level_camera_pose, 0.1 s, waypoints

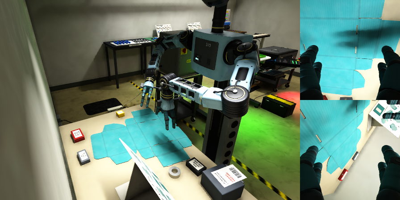R -33 543 1048, -18 55 -82, 12 -81 -57, 112, tips 19 -66 131, 19 66 131, -19 66 131, -19 -66 131. L 75 538 830, -4 99 9, 36 10 -93, 112, tips 19 66 131, 19 -66 131, -19 -66 131, -19 66 131. Base. Camera 689, 0 46 89, 100 1 0
R492636512482555418512419443112t500500500i500500500m500500500r500500500 L519635457496599509536510407112t500500500i500500500m500500500r500500500 B500500500

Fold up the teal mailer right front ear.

R500644524501581441522443421112 L518634457496599510536511407112 B501500500
